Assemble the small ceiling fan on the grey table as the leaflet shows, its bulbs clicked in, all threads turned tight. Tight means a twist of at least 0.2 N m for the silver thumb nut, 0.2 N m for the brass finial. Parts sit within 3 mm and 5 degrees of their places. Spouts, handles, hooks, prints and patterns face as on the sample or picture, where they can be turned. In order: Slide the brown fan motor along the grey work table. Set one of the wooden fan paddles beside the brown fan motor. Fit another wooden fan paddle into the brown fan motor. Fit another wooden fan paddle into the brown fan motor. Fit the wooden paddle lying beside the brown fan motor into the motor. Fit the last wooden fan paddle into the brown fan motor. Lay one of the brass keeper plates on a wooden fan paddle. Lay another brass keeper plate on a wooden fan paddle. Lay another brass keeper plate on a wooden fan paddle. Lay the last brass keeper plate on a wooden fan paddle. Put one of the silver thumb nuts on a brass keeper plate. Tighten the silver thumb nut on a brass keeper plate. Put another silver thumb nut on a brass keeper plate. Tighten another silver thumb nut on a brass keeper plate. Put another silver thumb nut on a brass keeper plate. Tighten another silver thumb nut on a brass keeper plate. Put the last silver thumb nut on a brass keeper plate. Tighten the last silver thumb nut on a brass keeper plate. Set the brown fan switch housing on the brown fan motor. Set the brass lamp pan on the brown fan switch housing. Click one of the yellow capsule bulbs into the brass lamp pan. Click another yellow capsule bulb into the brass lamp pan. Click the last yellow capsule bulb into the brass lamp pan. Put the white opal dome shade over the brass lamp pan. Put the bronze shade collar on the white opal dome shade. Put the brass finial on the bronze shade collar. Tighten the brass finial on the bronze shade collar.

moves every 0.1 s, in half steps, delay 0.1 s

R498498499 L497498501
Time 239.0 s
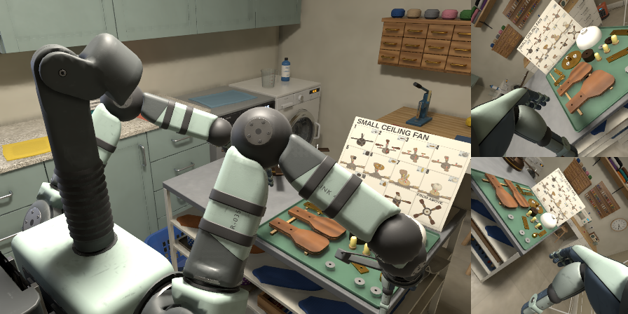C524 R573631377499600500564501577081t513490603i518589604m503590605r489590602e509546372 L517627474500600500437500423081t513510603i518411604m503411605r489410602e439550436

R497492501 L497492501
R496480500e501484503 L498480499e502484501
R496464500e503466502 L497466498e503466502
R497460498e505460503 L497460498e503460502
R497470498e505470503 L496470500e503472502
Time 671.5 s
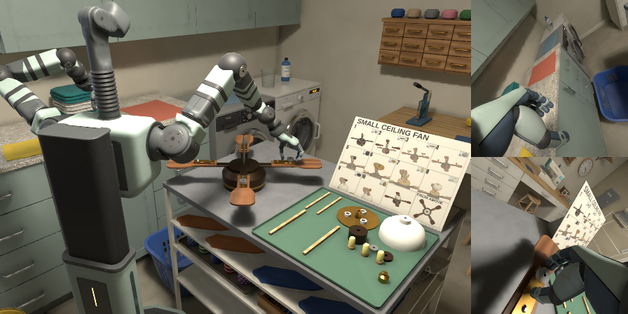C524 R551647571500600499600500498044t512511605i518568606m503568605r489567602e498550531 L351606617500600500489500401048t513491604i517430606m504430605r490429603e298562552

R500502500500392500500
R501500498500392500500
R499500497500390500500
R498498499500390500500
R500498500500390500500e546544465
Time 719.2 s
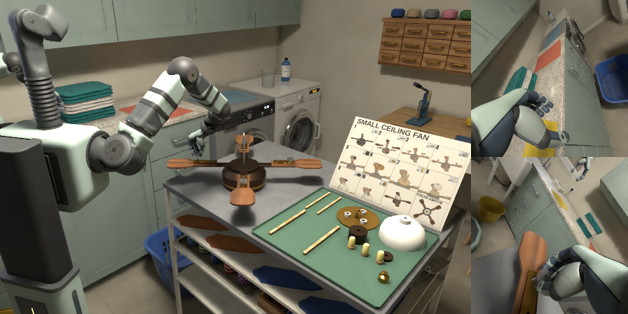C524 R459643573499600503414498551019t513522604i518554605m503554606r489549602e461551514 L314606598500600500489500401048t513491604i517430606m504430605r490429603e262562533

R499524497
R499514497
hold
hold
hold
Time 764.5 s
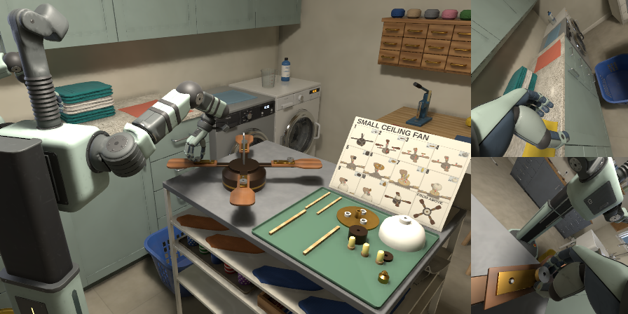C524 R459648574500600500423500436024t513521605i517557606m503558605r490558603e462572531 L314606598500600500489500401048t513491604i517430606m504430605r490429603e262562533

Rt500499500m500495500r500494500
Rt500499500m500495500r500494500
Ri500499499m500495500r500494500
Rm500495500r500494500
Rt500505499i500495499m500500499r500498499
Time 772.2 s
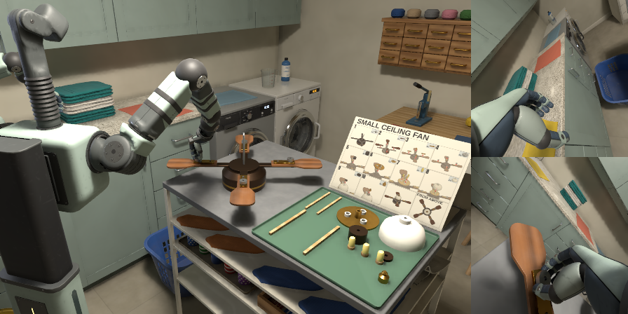C524 R458648574500600500440500580021t513517604i518550605m503550605r490546602e468550505 L314606598500600500489500401048t513491604i517430606m504430605r490429603e262562533

hold
hold
hold
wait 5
R501500498500528500500t500512497i499494498
R503500499500556500500t500518496i499490497m501494498
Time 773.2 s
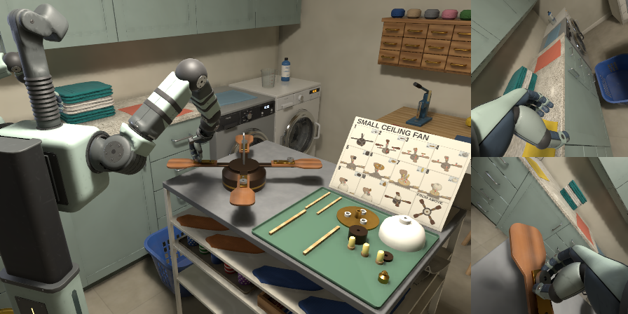C524 R458648574500600500442500581020t513517605i518550605m503550606r490544602e468550505 L314606598500600500489500401048t513491604i517430606m504430605r490429603e262562533

R503500499502566501500t501522494i499488496m501493497
R503500499502566501500t501520495i499489496
R503500499500572500500
R504500500500572500500t503519495m500492496
R503498499500548500500
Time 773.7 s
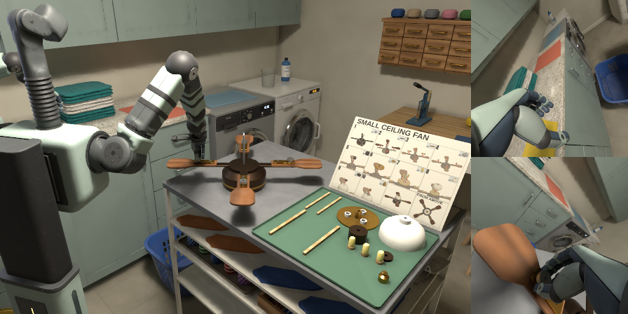C524 R459648574500600500500500600019t511518604i517549605m504550606r490544602e462545505 L314606598500600500490500401048t513491604i517430606m504430605r490429603e262562533

Rt503521494
Rt503519495
R502500497
Rt502515497i500492497m501494498
Rt500505499i500497499m500498499
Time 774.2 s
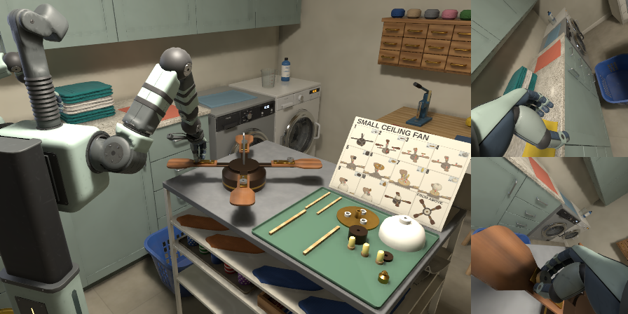C524 R459648574500600500514500599019t512519604i517549605m503550605r490544602e457543507 L314606598500600500489500401048t513491604i517430606m504430605r490429603e262562533

Rt499500500i499500500m500501500
Rt499499500i499500500r500501500
Ri500501500m500501500r500502500
Rt500499500m500501500
Rt500498500i500503500m500503500r500504500
Rt501495499i500509499m500508499r500509500
Ri500513499m500510500r500512500
Rt501498500i500509500m500508500r500510500
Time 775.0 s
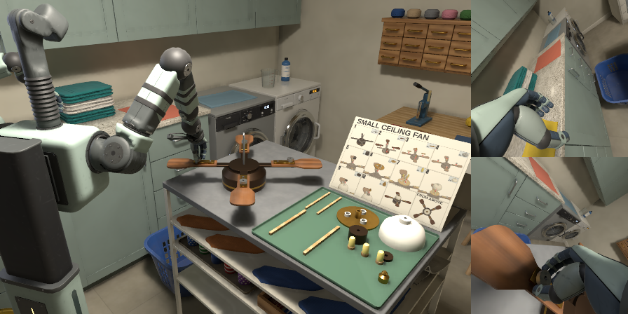C524 R459648574500600500514500599027t511515605i517554606m503555606r490548602e457543507 L314606598500600500489500401048t513491604i517430606m504430605r490429603e262562533

Rt501502500i500504500r500510500
Rt500503501
R499498497500492500500t500504500
R500498496500456500500
R500500496500418500500
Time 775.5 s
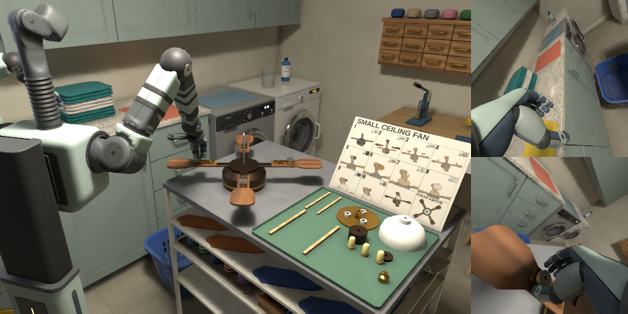C524 R459648574500600499512501599035t512515605i517562605m503562606r490562602e458543507 L314606598500600500489500401048t513491604i517430606m504430605r490429603e262562533

R503500495500398500500
R503500492500398500500
R502500494502434501500
hold
R497498498500496500500
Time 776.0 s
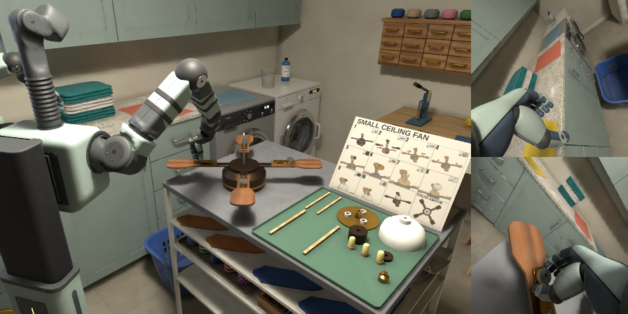C524 R459648573500600500442500581034t512516604i517562605m503562606r490562602e468550505 L315606598500600500489500401048t513491604i517430606m504430605r490429603e262562533

Rt500501500i500499500m500497499r500499500
Rt500505500i500496500m500494499r500496500
hold
Ri500496500m500496500r500496500
Rt500499500i500496500m500496500r500496500
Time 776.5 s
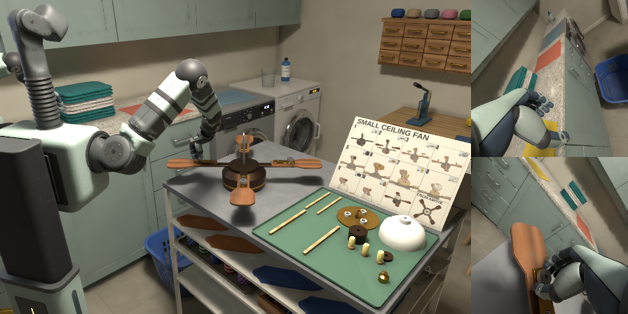C524 R459648573500600500440500580027t512519604i517559605m503558605r490559602e468551505 L314606598500600500489500401048t513491604i517430606m504430605r490429603e262562533

Ri500496500m500496500r500496500
Ri500496500m500496500r500496500
Ri500496500m500496500r500496500
Ri500496500m500496500r500496500
Ri500497500m500501500r500496500
Rt500505499i500499499m501500499r500496500
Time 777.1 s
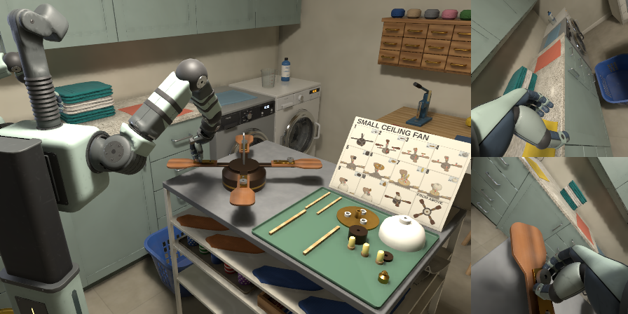C524 R459648573500600500440500580023t512518604i517553605m503552605r490553602e468551505 L314606598500600500490500401048t513491604i517430606m504430605r490429603e262562533

Rt501510498i500497499m501499499
hold
Ri500496499m500497500r500499500
Rt500507499i500495499
Rm500496499r500499500
hold
R501500498501504498500t500509498i500495498
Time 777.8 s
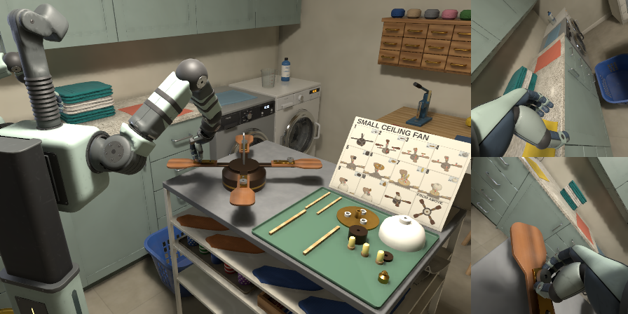C524 R459648573500600500440500580021t513520604i518553605m503553605r490548602e468551505 L314606598500600500489500401048t513491604i517430606m504430605r490429603e262562533

R501500498500528500500t501516496i499491497m500495498
R501498498500556500500t501518495i499490497m500494498
R499498497500566500500t502519495i499490497m500493497r500499500e486480489
R499498497500566500500i500489496
R501498498500570500500m501492497
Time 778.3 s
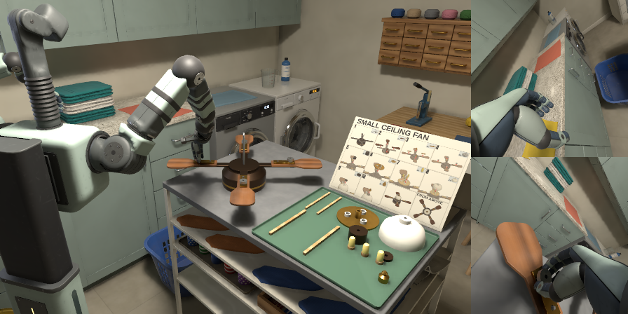C524 R459648573500600500469500595019t512521604i518552605m503552605r490548602e466548503 L314606598500600500490500401048t513491604i517430606m504430605r490429603e262562533

R498498499500572500500t502521494i499488496m501491497
R498498499503548499500t502519494
Ri499489496
R499498497t503518495i499490497
Rt504521494i499488496m500491496
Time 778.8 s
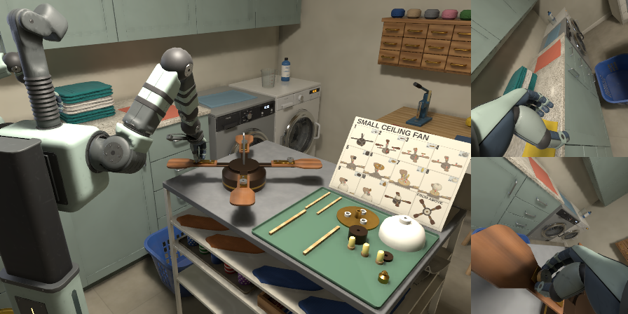C524 R459648573501600500515499599019t511521604i518552605m503553606r490547602e458543506 L314606598500600500489500401048t513491604i517430606m504430605r490429603e262562533

Rt504518495i499490497
hold
Ri500489496
R498498496
hold
Rt503521493i499488495
Rt503523492i499487495m501490496
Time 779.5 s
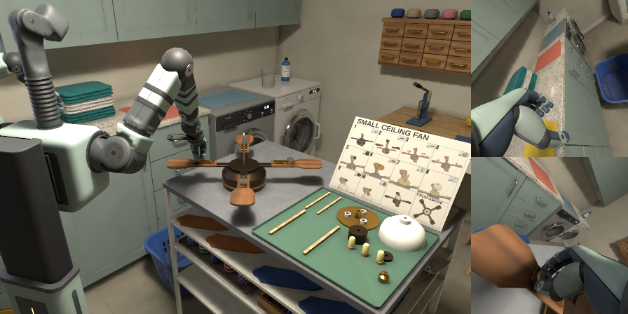C524 R459648573500600501514499599018t512521604i518552605m503552606r490547602e458543506 L314606598500600500489500401048t513491604i517430606m504430605r490429603e262562533

Rt504526490i499485494m501489495
Rt502513497i500492498m501494498
Rt500499500i501500500m500499500
Ri500501500m500501500r500501500
Rt500499500
Rt500499500i499501500m500501500r500502500
R499498497r500502500
Rt500495500i500505500m500505499r500506500
Ri500508500m500509499r500511500
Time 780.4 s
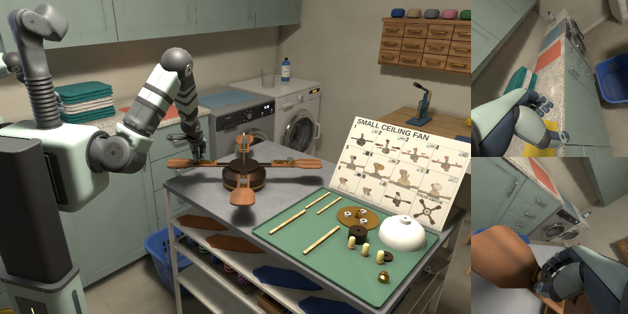C524 R458648573500600500514499599023t512519604i518555606m503555606r490549602e458543506 L314606598500600500489500401048t513491604i517430606m504430605r490429603e262562533

Rt500497500i500507500r500513500
Rm500504500
Rt501501500
Rm501499500
hold
R503498495
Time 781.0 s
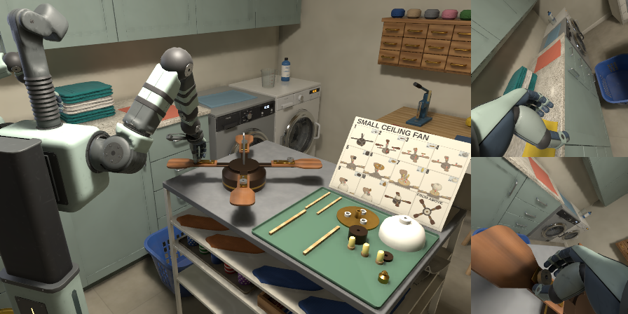C524 R459648573500600500514500599034t513516604i518562606m503563605r490563602e458543506 L314606598500600500489500401048t513491604i517430606m504430605r490429603e262562533

Rt500504500i500496500m500496500r500497500
Rt500505500i500494500m500495500r500496500
R499498497i500494500m500495500r500496500
Rt500504500i500494500m500495500r500496500
Rt500504500i500494500m500495500r500496500
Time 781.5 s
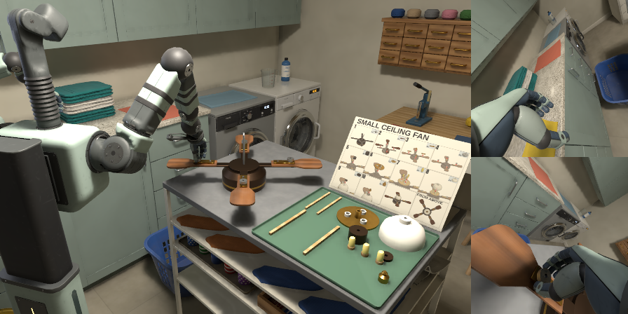C524 R459648573500600500514499599024t513521604i518557606m504558605r490559602e458543505 L314606598500600500489500401048t513491604i517430606m504430605r490429603e262562533

Ri500498500m500495500r500496500
Rt500501499i500497499m500499499r500495500
Rt500506498i500495498m500499499r500493500
Rt500509498i500494498m500498499
Rr500497500
R500498496499518502500m500497499r500499500
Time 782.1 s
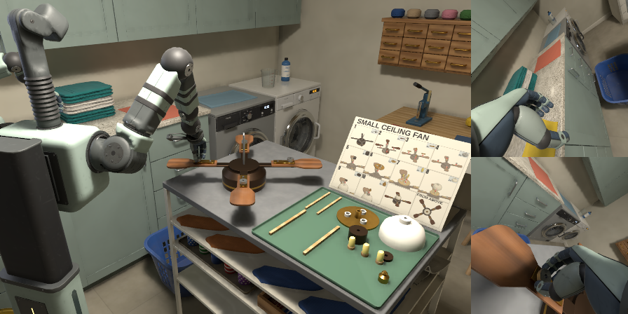C524 R459648573500600500514500599020t513522604i518554605m504556605r490550602e458543505 L314606598500600500489500401048t513491604i517430606m504430605r490429603e262562533

R502498497499550502500
R501498498500572500500i499493498
R499498497501578498500t501507498
R500498496500580500500
R503498495500582500500
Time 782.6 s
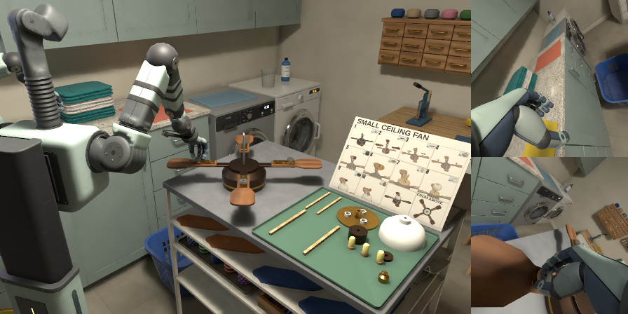C524 R459648573500600500555500584020t512523604i518555605m504556606r490549602e445540513 L314606598500600500490500401048t513491604i517430606m504430605r490429603e262562533

R503498495502564501500
R502498494502534501500
hold
hold
hold
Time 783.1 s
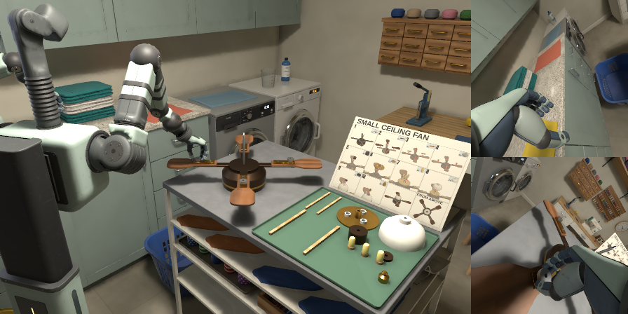C524 R459648573500600501585500552020t513523604i518555606m504556606r490549602e433542521 L314606598500600500489500401048t513491604i517430606m504430605r490429603e262562533

Rt500503499i500497499m500498499
Rt499500500i500499500m500500501
Rt500499500i500501500m500501500r500501500
Rm500501500
Rt500499500i500501500r500502500
Rt500498500m500501500r500502500
Rt500495500i499504499m500505499r500506500
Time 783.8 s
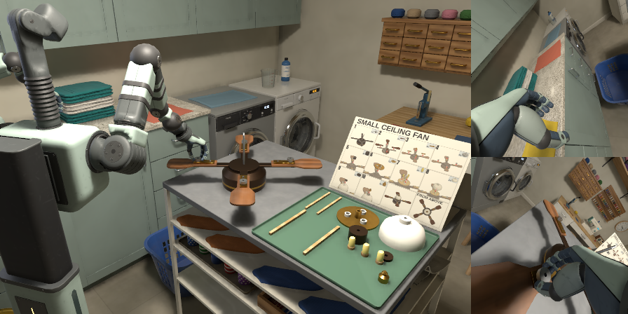C524 R459648573500600500585500552023t513522604i519558606m503558606r490550602e433542520 L314606598500600500489500401048t513491604i517430606m504430605r490429603e262562533

R501498498t500495500i499506499r500509500
Ri499506499r500510500
Ri500502500m500501500
R501500498500480500500t500497500i500502500m500502500r500506500
R501500498500444500500t500494500i500504500m500505500r500507500
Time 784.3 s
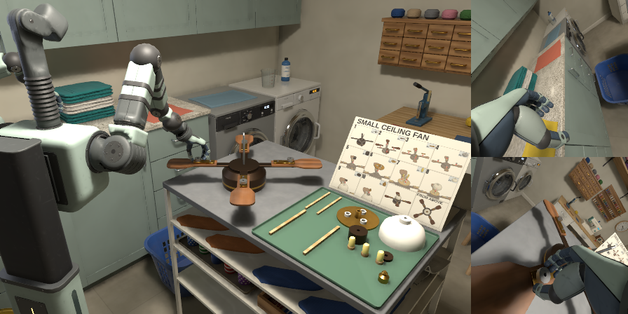C524 R459647572500600500585500552034t513517604i518564605m503563605r490561602e433542520 L314606598500600500489500401048t513491604i517430606m504430605r490429603e262562533

R502500497500420500500
R502500497500410500500
R502500497500408500500t500504500i500496500m500496500r500496500
R501500498500408500500i500498500m500499500
R500500500501408498500t500502500i500499500r500499500
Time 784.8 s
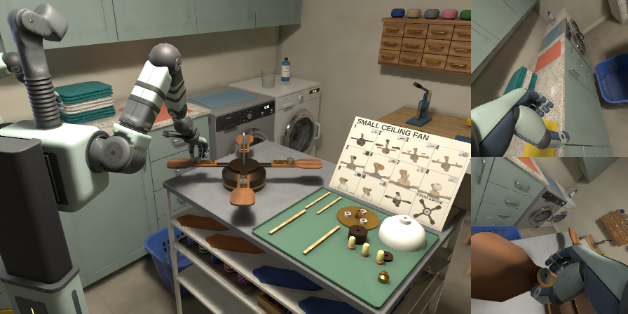C524 R459648573499600500534501594042t513512604i518567605m503567605r490567602e452541509 L314606598500600500489500401048t513491604i517430606m504430605r490429603e262562533

R498500499501408498500t500502500i500498500m500498500r500498500
R499500497501408498500t500502500i500498500m500499500r500499500
R499500497500408500500t500507499i500496500m500497500
R499500497500428500500t500501500i500499500
R499500497500464500500t500502500i500499500m500499500
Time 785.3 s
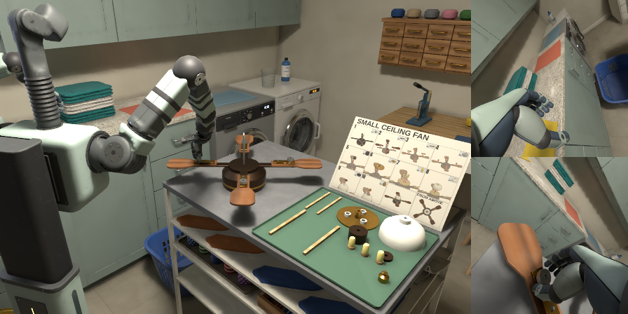C524 R459648573500600500454500589033t513518604i518563605m503564605r490563602e468549503 L314606598500600500489500401048t513491604i517430606m504430605r490429603e262562533

Rt500497500m500499500
Rt500498500
R499498497501500498500t500502500i500497500m500497500r500497500
Ri500496500m500496500r500495500
Ri500496500m500496500
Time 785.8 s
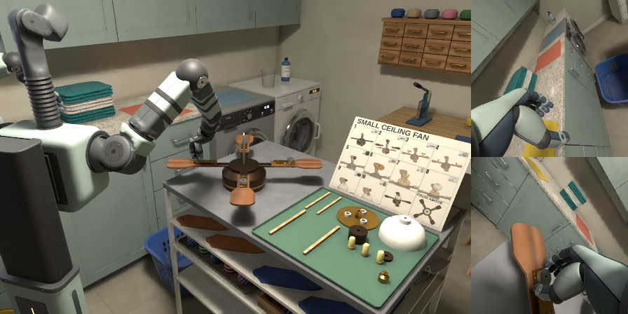C524 R459648573500600500440500580032t513518604i518561605m503562605r490562602e469550504 L314606598500600500489500401048t513491604i517430606m504430605r490429603e262562533

Rt500503500i500496500m500496500r500495500
Rt500498500i500496500m500496500r500495500
Ri500496500m500496500r500495500
Ri500496500m500496500r500495500
Ri500496500m500495500r500495500
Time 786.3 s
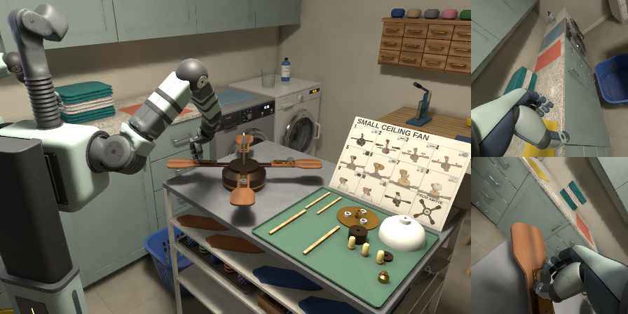C524 R459648573500600500440500580024t513519604i518555605m503555605r490554602e469550504 L314606598500600500489500401048t513491604i517430606m504430605r490429603e262562533

R499498497i500501500m500495500r500495500
Rt500502500i500499500m500500499r500497500
Rt500507499i500497499m500500499
Rt500508499i500496499m500499499
Rt500506499
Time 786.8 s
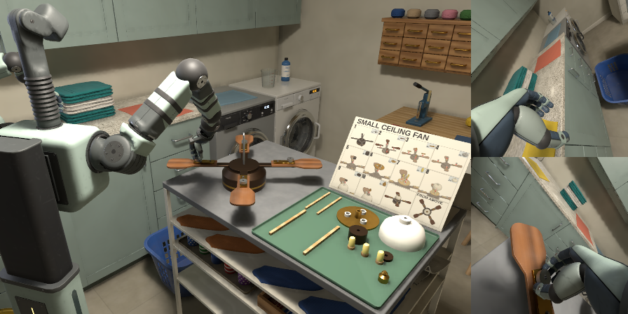C524 R459648573500600500440500580022t513519604i518554605m503554605r490549602e468550504 L314606598500600500490500401048t513491604i517430606m504430605r490429603e262562533

Ri500496499
Rt500505499m500497499
Rt500507499i499494499m500496499r500499500
hold
R501498498500516500500t501513497i499491497m500494498
R501500498500544500500t502520494i500488495m501493497r500499500
R501500498500562500500t502521493i500487495m501492497
R501498498500566500500t502522493
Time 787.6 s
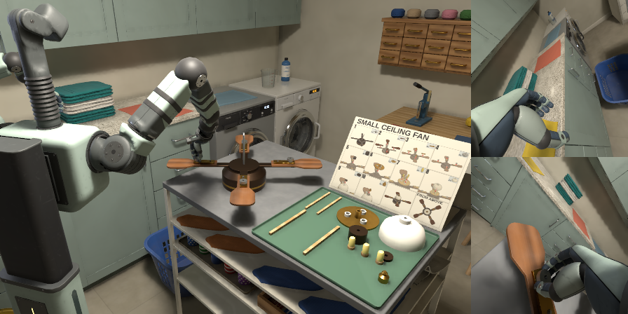C524 R458648573500600500452500588019t512521604i518552605m503553605r490548602e468549503 L314606598500600500490500401048t513491604i517430606m504430605r490429603e262562533

R501498498500568500500t503522493m500491497
R500498500500574500500t504522492i498487495m500491496e460478515
R500498500502560501500t505523492m500490496
R501498498502532501500
Rt505524492i499486495
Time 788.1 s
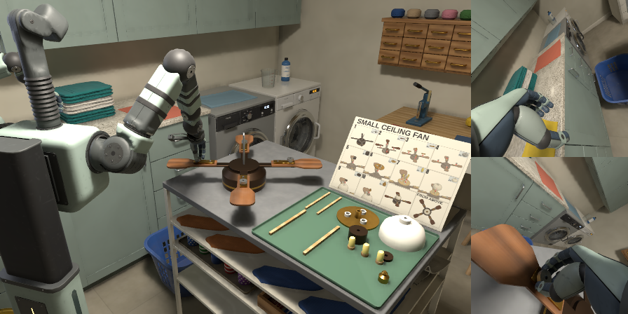C524 R458648573500600500510500599018t511522604i518552605m503554606r490547602e459544505 L314606598500600500490500401048t513491604i517430606m504430605r490429603e262562533

Rt506524491
hold
Rt503513497i500493498m500495498
Rt499500500i500500499m500499500
Rt499499500i500500499m500501500r500501500
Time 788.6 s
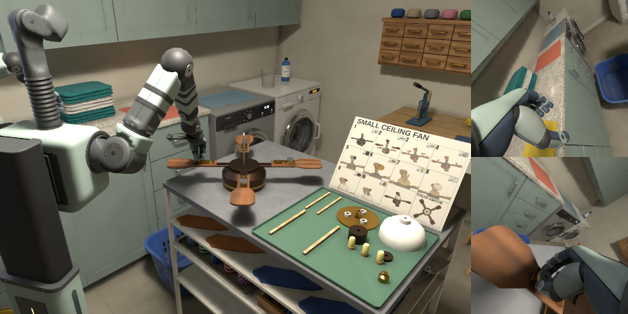C524 R459648573500600500514500599019t512522604i518552605m503554606r490547602e459543505 L314606598500600500489500401048t513491604i517430606m504430605r490429603e262562533

Rt500499500i500501500
Rm500501500r500502500
Rt500499500i500501500m500501500r500502500
Rt500496500i499505500m500505500r500506500
Rt501494500i499509500m500507500r500510500
Rt501496500m500506499r500511500
Rt501499500i500504500r500509500
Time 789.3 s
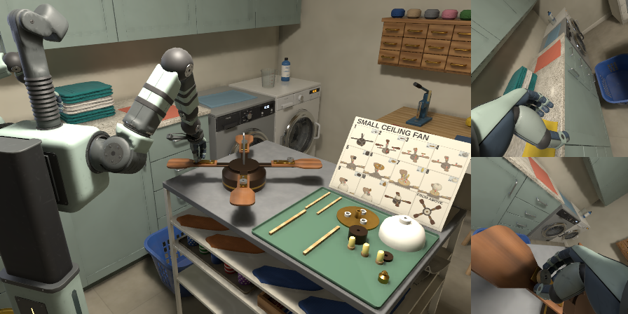C524 R459648573500600500514500599029t511517604i517558605m503559606r490553602e459543505 L314606598500600500489500401048t513491604i517430606m504430605r490429603e262562533

Rt501501500
hold
Rr500501500
R502498497
R503498495t500504500i501497500m500497500r500496500
Rt500505500i501495500m500496500r500495500
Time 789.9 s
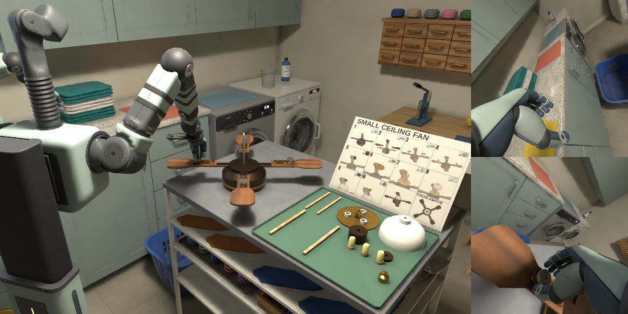C524 R459648573500600500514500599034t512516604i517562605m503562605r490562602e459543505 L314606598500600500489500401048t513491604i517430606m504430605r490429603e262562533

Rm500496500r500495500
Rt500504500i500495500m500496500r500495500
Rt500504500i500495500m500496500r500495500
Ri500495500m500496500r500495500
Rt500499500i499500500m500496500r500495500
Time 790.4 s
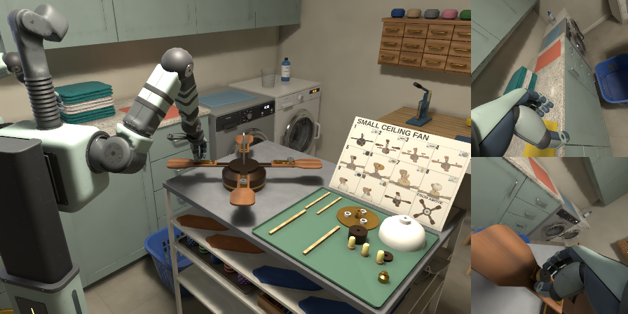C524 R459648573500600500514500599023t512521604i518556605m503557605r490555602e459543505 L314606598500600500489500401048t513491604i517430606m504430605r490429603e262562533

Rt500501500i499498500m500501500
Rt501506499i499496499m500500499
Rt501510497i500494498m500499499
R500500496500520500500
R502498497500554500500t501509498i500494499m500497500r500499500
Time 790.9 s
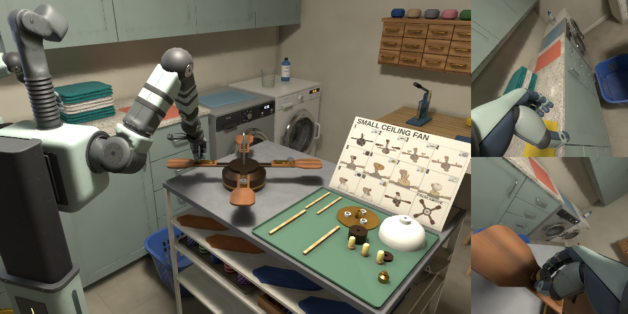C524 R459648573500600500516500599021t513523604i518555605m503556605r490550602e459543505 L314606598500600500489500401048t513491604i517430606m504430605r490429603e262562533

R501498498500580500500
R501498498500590500500t502507499
R498498499500592500500t503508499i499492498
R501498498502592501500
R501498498502592501500
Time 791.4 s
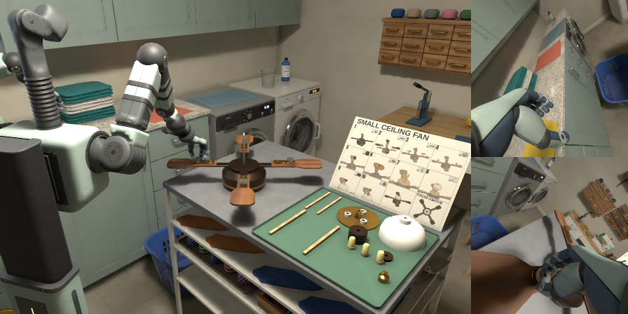C524 R459648573500600499577500564020t509523604i518555606m503555605r490549602e439541517 L314606598500600500490500401048t513491604i517430606m504430605r490429603e262562533

R502498497500592500500t508508498
R500498496500572500500
R499500497502536501500
hold
R502498494500502500500
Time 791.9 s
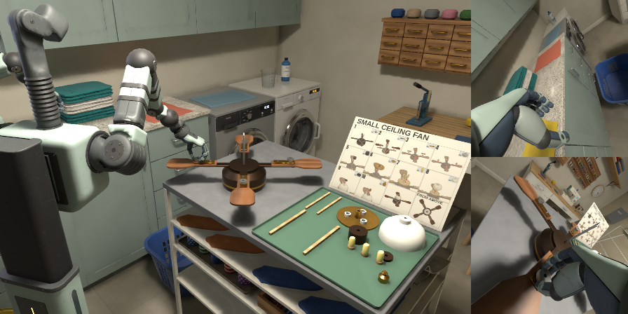C524 R459648573500600500599500512020t512523604i518555606m503556606r490549602e428546526 L314606598500600500489500401048t513491604i517430606m504430605r490429603e262562533

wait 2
Rt501504499i499497499m500498499
Rt499500500i500501500m500499500
Rt500499500m500501500r500501500
Rt500499500
R502500497t500499500i500501500m500501500r500502500
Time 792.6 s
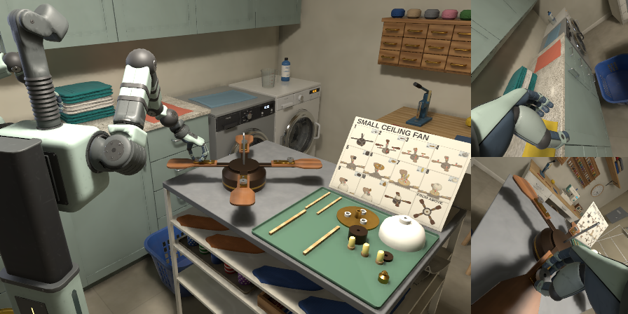C524 R459647573500600500599500511023t513522604i519557606m503557606r490550602e428546526 L314606598500600500490500401048t513491604i517430606m504430605r490429603e262562533

Rt500499500m500502500r500502500
Rt500495500i500505500m500505500r500506500
Rt500494500i499507499m500505500r500510500
Rt500496500i499505499r500510500
Ri499501499r500507500
hold
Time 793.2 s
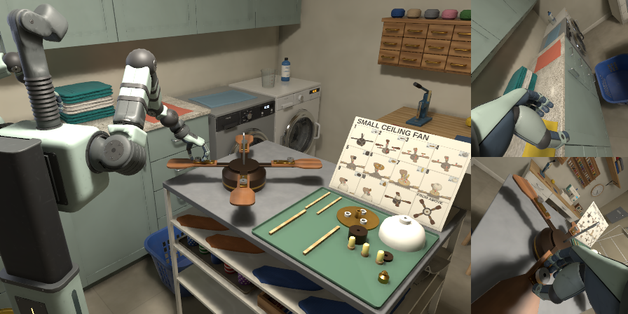C524 R459648573500600500599500511034t513517604i518564605m503562606r490560602e428546526 L314606598500600500489500401048t513491604i517430606m504430605r490429603e262562533

Ri500499500
R501500498500478500500t500497500i500502500m501503499r500504500
R501500498500442500500t500495500i500505500m501505499r500506500
R499500497500414500500
R499500497500406500500m500503500
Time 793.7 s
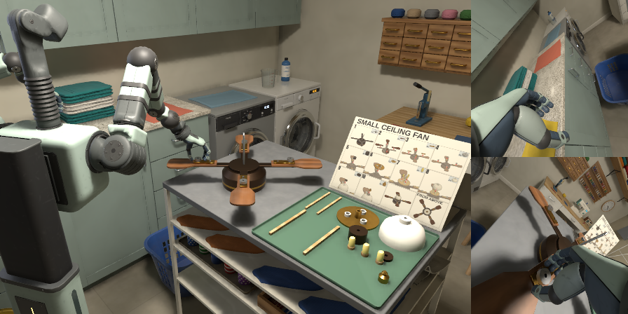C524 R459648573500600499593500537040t513513604i518566605m504566605r490566602e430544524 L314606598500600500489500401048t513491604i517430606m504430605r490429603e262562533

R499500497500404500500
R501500498500404500500
R501500498500402500500t500505500i500497500m500497500r500496500
R501500498501402498500i500495500m500495500r500495500
R501500498501402498500r500495500
